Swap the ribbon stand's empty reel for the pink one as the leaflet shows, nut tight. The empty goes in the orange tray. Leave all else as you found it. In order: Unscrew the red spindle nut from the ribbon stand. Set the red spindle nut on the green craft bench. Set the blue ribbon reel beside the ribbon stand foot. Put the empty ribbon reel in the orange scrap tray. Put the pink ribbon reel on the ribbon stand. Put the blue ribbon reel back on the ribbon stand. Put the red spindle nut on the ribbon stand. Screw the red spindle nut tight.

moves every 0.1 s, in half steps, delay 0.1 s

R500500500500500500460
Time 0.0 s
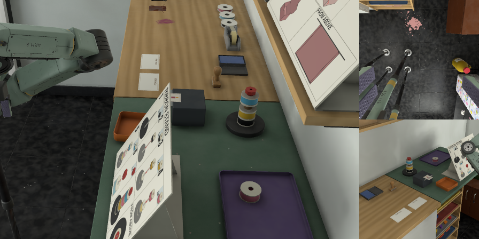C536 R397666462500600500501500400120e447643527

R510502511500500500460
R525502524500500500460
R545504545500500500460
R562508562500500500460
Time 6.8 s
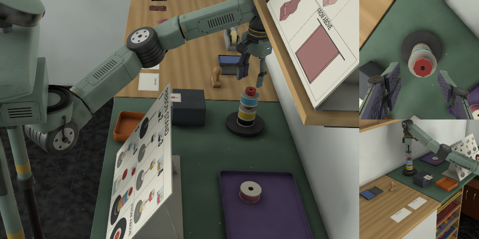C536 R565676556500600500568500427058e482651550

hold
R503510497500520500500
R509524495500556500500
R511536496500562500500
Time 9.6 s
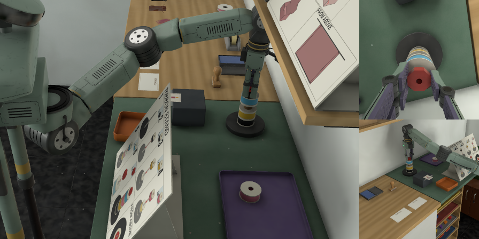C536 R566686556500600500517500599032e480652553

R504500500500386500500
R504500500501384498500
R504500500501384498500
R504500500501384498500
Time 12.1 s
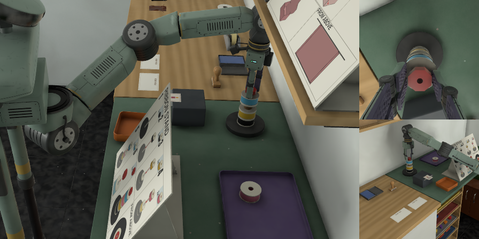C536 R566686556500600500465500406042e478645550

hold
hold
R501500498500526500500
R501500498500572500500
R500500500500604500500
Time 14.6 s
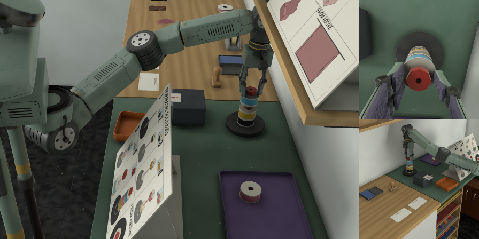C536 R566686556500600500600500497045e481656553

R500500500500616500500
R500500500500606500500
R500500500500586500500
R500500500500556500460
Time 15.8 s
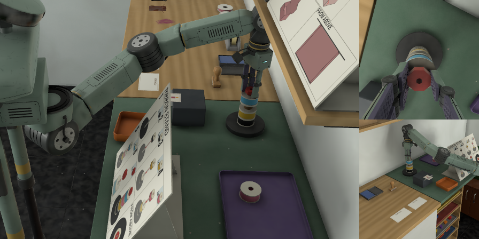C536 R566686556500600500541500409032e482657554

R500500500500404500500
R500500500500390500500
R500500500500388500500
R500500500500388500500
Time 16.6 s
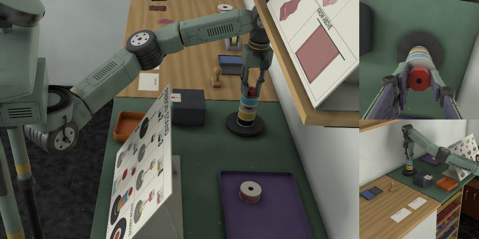C536 R566686556500600500597500526032e481655554

R503500499500388500500
R503500499500386500500
R503500499500388500500
R503500499500388500500
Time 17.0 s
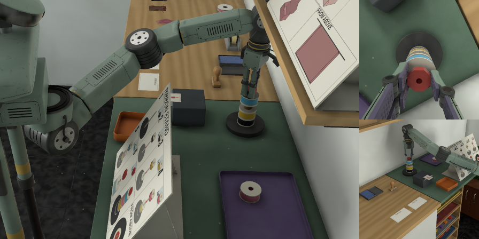C536 R566686556500600500545500590032e481654553

R503500499500388500500
R502500501500390500500
R502500501500388500500
R502500501500388500500
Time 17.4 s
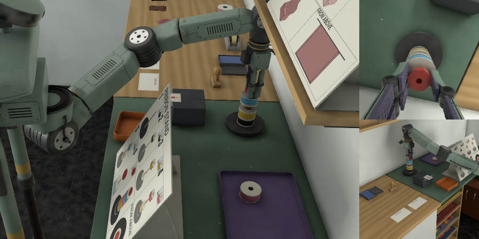C536 R566686555500600500463500593032e480652553

R502500501500386500500
R502500501500386500500
R502500501500388500500
R502500501500386500500
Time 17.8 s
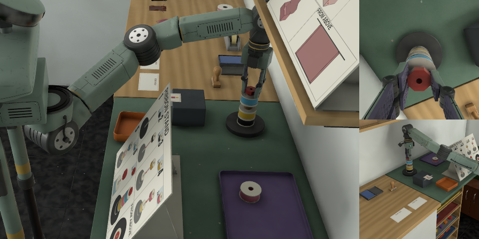C536 R566686555500600500406500534032e480650552

R502500501500390500500
R502500501500388500500
R502500501500388500500
R500500500500388500500
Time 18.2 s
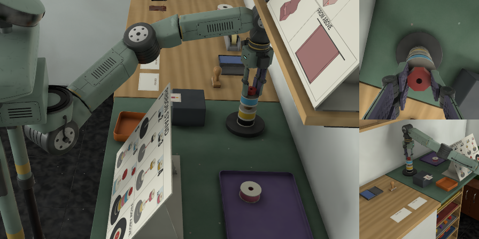C536 R566686555500600500412500452032e479648551

R500500500500394500500
R500500500500434500500
hold
R500500500500496500500
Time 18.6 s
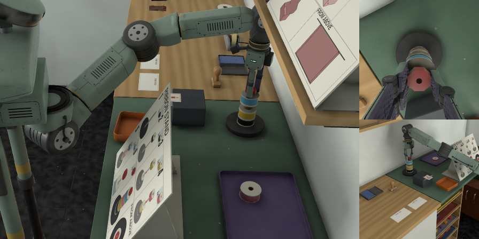C536 R566686555500600500464500407032e479646550

hold
R500500500500500500513
hold
hold
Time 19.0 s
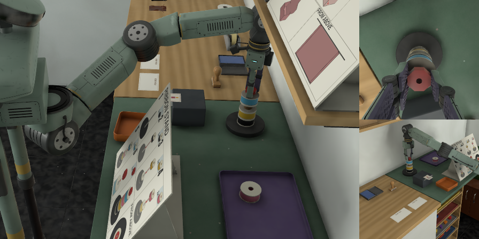C536 R566686555500600500466500406034e479646550

hold
R500500500500508500500
R500500500500548500500
R500500500500592500500
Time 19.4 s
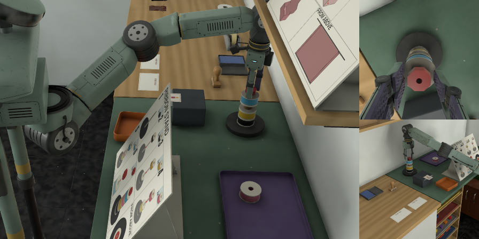C536 R566686555500600500463500407045e479646550

R499502502500612500500
R500502500500616500500
R500500500500618500500
R500500500500614500500
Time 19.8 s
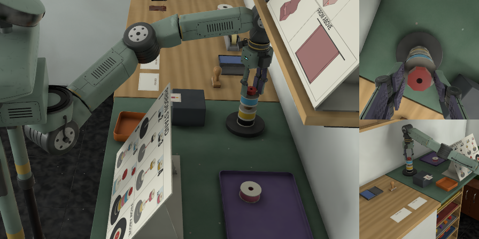C536 R566686555500600500409500459045e479649551

R500500500500614500500
R500500500500614500500
R500500500501616498500
R500500500501616498500
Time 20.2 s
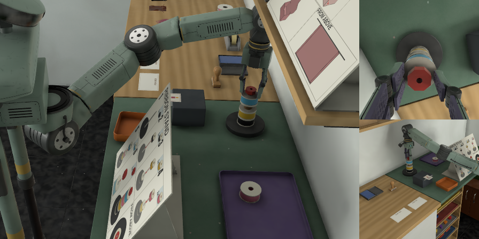C536 R566686555500600500410500543045e480651552

R500500500500616500500
R500500500500616500500
R500500500500614500500
R500500500500616500500
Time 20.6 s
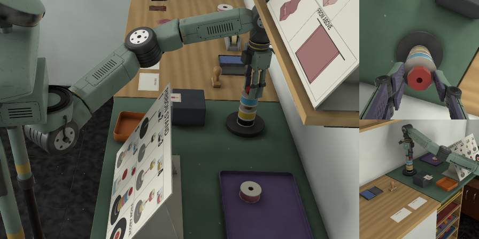C536 R566686555500600500475501597045e480653553

R500500500500616500500
R500502500500614500500
R500500500500614500500
R500500500500618500500
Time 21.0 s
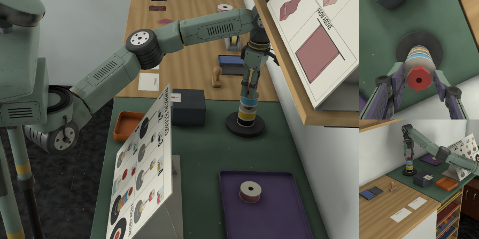C536 R566686555500600499558501582045e481654553

R500500500501614498500
R500500500501616498500
R500500500500616500500
R502500501500616500500
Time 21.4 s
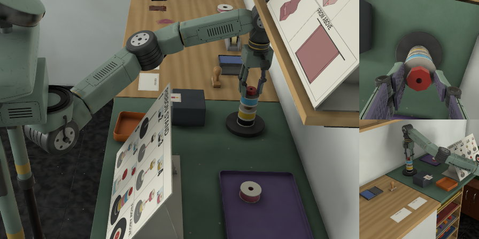C536 R566686555500600500600500508045e481656554

R500502500500618500500
R500500500502612501500
R500498500502594501500
R501500498500572500460
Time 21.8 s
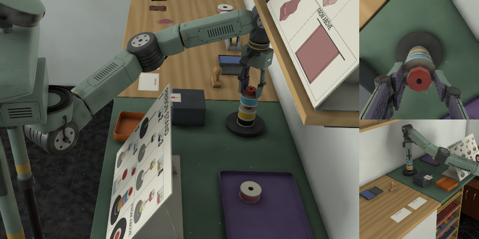C536 R566686556500600500571500429045e482657554

R500502500500540500460
R500500500500514500460
R500500500500504500460
hold
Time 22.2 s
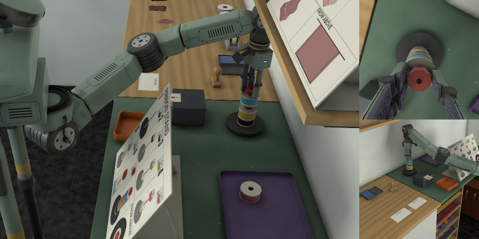C536 R566686556500600500542500409034e482657554

hold
hold
hold
R500500500500452500500
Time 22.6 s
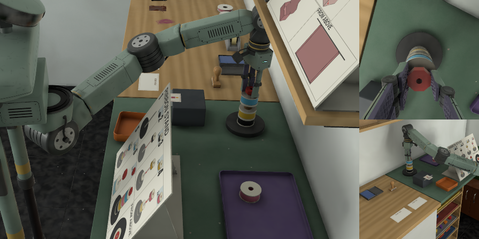C536 R566686556500600500542500409032e482657554

R500500500500406500500
R500500500500390500500
R500500500500388500500
R500500500500386500500
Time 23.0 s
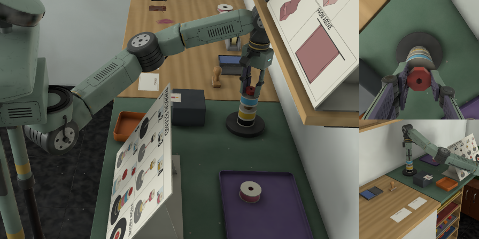C536 R566686556500600500583500444032e482657554

R500500500500386500500
R501500498500386500500
R501500498500388500500
R501500498500390500500
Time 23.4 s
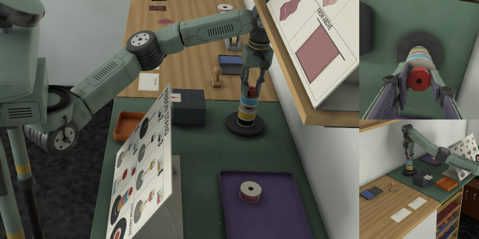C536 R566686556500600500596500527032e481656554

R503500499500386500500
R503500499500386500500
R503500499500386500500
R502500501500388500500
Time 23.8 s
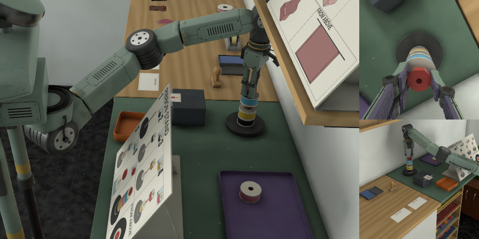C536 R566686556500600500545500589032e481654553

R502500501500386500500
R502500501500386500500
R502500501500388500500
R502500501500390500500
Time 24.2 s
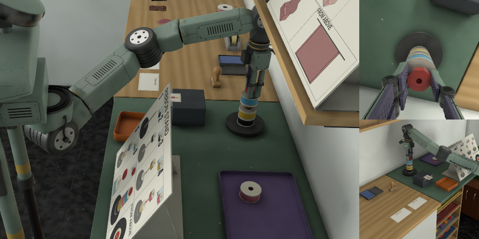C536 R566686555500600500462500593032e480653553

R502500501500388500500
R502500501500386500500e496484494
R502500501500388500500
R502500501500386500500
